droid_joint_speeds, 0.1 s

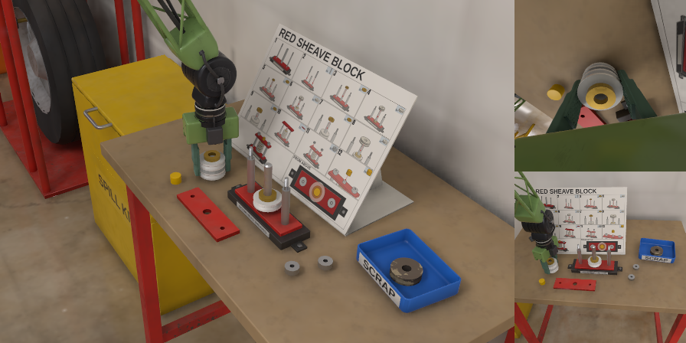R joints -8 48 104 0 28 -78, 856 115 13, 0 0 -100, 100 -7 0, 56. Torso joints 687. Base. Camera 521 -1070 857, 29 77 -57, 94 -34 1

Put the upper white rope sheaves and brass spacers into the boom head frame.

[0.01, -0.26, 0.04, 0.07, 0.12, -0.15, 0.55, 0.001, 0.000, 0.000, 0.00]
